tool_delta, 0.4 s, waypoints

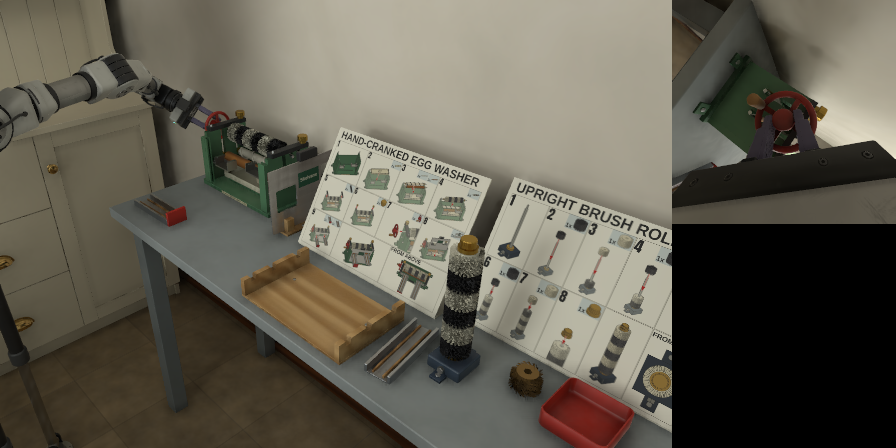R -375 599 1680, 86 39 -32, 50 -70 51, 27. Base. Camera 1529, 0 49 87, 100 0 0

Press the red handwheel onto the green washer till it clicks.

R493501507499500501486 B500500500
